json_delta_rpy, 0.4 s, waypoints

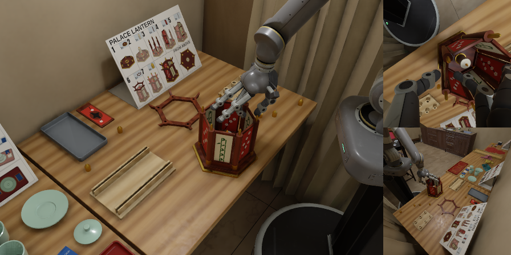R 414 -111 186, 9 4 -100, 90 42 10, 29, tips 0 -27 175, 30 121 160, 0 25 178, -30 123 158. Base. Camera 488 805 969, 10 -71 -69, -99 -15 2

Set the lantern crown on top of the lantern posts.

{"arm": {"position": {"x": 31.4, "y": -18.6, "z": 62.9}, "rotation": {"roll": -0.2, "pitch": 0.6, "yaw": 0.9}, "grip": 0.73, "thumb": {"thumb_x": 0.0, "thumb_y": -45.1, "thumb_z": 0.3}, "index": {"index_x": 0.0, "index_y": 2.4, "index_z": -2.1}, "middle": {"middle_x": 0.0, "middle_y": 44.2, "middle_z": 0.2}, "ring": {"ring_x": 0.0, "ring_y": 1.1, "ring_z": -1.3}}}
